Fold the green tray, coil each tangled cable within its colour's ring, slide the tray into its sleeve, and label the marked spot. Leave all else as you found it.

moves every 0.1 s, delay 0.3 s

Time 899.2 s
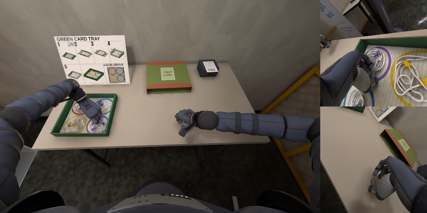C554 R528655331500600500448500586003t517534607i518560608m506543574r490540566l479539560e615581286 L409664344500600500426501568000t517462606i519447608m506455562r489457556l478458551e393581295 E500554

hold
hold
hold
L500500500t501492496i501507496m500500501r500500501
Lt501501499i500497499m500501505r501502503l500500502
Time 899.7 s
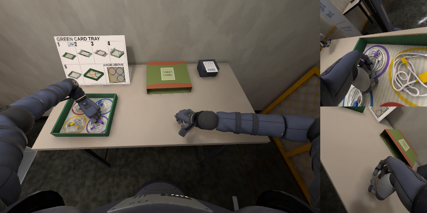C554 R528655331500600500448500586003t517534607i518560608m506543574r490540566l479539560e615581286 L408664346500600500426501568000t517462606i519447608m506455562r489457556l478458551e395582296 E500554

Lt500510501i498487500m500501506r501503505l501503505
Lt500514501i498484500m500501506r500502509l501503507
Lt500513502i498486501m500500506
Lt500506500i499494500m500500506l500500504
hold
hold
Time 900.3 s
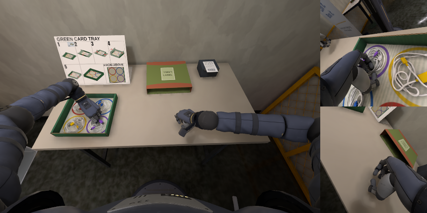C554 R528655331500600500448500586003t517534607i518560608m506543574r490540566l479539560e615581286 L408664346500600500426501568013t517473607i517433608m506457569r490460563l479461557e395582297 E500554

hold
hold
L500489500
L501476500e486484496
L503462500500497500500
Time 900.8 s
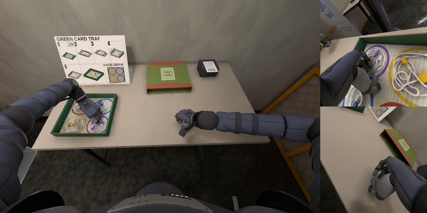C554 R528655331500600500448500586003t517534607i518560608m506543574r490540566l479539560e615581286 L408664346500600500426501568018t517477607i517430608m506456574r490459566l478461560e395582297 E500554

L509454499500493500500
L521456497500485500500
L533463496500478500500
L537472496500475500500
L533480496500477499500e485490484
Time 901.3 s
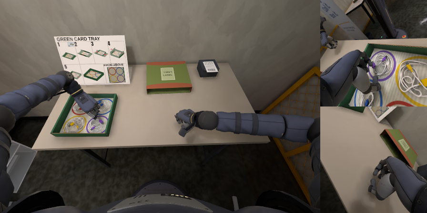C554 R528655331500600500448500586003t517534607i518560608m506543574r490540566l479539560e615581286 L411647346500600500422500562018t517477607i517430608m506456574r490459566l478461560e384572291 E500554

L520490497500486499500
hold
hold
hold
hold
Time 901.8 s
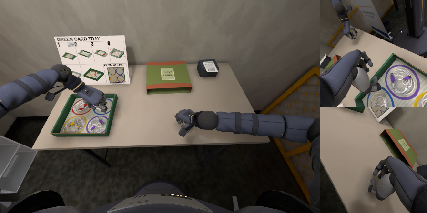C554 R528655331500600500448500586003t517534607i518560608m506543574r490540566l479539560e614581287 L425636344500600500405500532018t517477607i517430608m506456574r490459566l478461560e378568284 E500554

R515496503499498499500t500496500i499504500 L507508511499490498500t500497499i500503500
R530492507498497499500t500490500i499510500 L514519523499480496500i501503499l501500499
R542490511498495498500 L517533526499478495500t500497500i500503500l501500500
R548490512497494498500e522468486 L514542522500481496500t500498499i500502499m500500499l501500500
R550489513496493498500e519465488 L508544512500488498500t500499500i500500501m499500500
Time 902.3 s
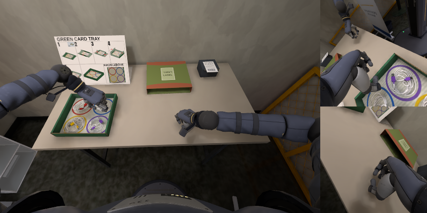C554 R531654332500600499447501585004t517533607i518561608m506544574r490540566l479539560e616580286 L426638345501600500404501527018t517476607i517430608m506456574r490459566l478461560e379569285 E500554

R549489512496492497500 L502539504t500499499i500503499m500500499
R546491512496492497500 L500524500t500501500i500500501m500500501
R544492511496492497500
R543493511496491497500 L499503499501500500500t500501501
R542494512496490496500 Lt500500501
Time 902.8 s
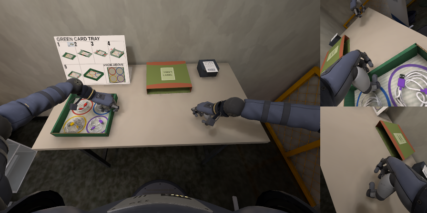C554 R555649338505600494438507578018t517524607i517570608m506544574r490540566l479539560e626564279 L432657354507600499400507500012t517473606i517433607m506456574r490459566l479461559e386580289 E500554

R543494513496489495500 Lm500500503
R544494514496488495500
R541495513496488495500 Lm500500504
R534497511497489496500
R519499506498493497500 Lm500499504
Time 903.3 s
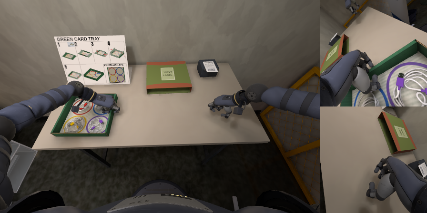C554 R579645344513599489427517566018t517524607i517570608m506544574r490540566l479539560e629558275 L432659354507600500400507500013t517473607i517433608m506457572r490459566l479461559e387581289 E500554

R506500502 Lm500499504
Lm500499505
hold
Lt500496500i500505500m500499503
Lt500495500m500499501
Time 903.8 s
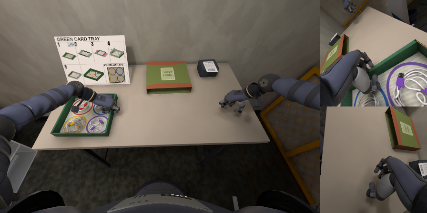C554 R593644348520597487419524554018t517524607i517570608m506544574r490540566l479539560e629558276 L432659355507600501400507500013t517473607i517433608m507457573r490459566l479461559e386581289 E500554

Li501505500
Lt500497500i501506500
hold
Lt500498500i500506500
Lt500498500i500506500
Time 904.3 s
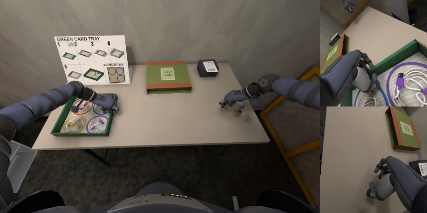C554 R593644348520597487419524554018t517524607i517570608m506544574r490540566l479539560e629558276 L432659354507600501400507500006t517469607i518438608m507456572r490459566l479461559e386581289 E500554

Lt500497499i500500499
Lt500497500
Lt501500499i501504498
Lt501498498i501507498m499500500r500500498l500500499
Lt501496497i502509497m500500497r500500497l500500497
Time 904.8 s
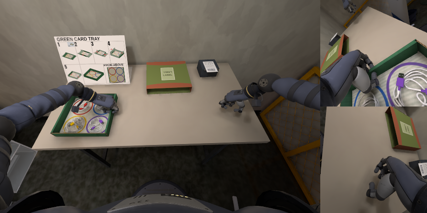C554 R593644348520597487419524554018t517524607i517570608m506544574r490540566l479539560e629558276 L432659354507600500400507500001t517465607i518442608m507456572r490459566l479461559e386581289 E500554

hold
Lm500500497r500500497l501500497
Lt500495498m500500497r500500497
Lm500500497l501499498
Lm500500497r500500497l500500498
L501502499
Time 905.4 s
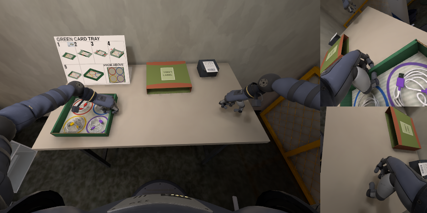C554 R593644348520597487419524554018t517524607i517570608m506544574r490540566l479539560e629558276 L432659354507600500400507500000t518466606i520445608m507456569r490460563l479461556e387581289 E500554

L512502499m500499497r500499497l500500498e503498504
L526502499
L538501499
L544501498i500506497r500499498l500499499
L546501499
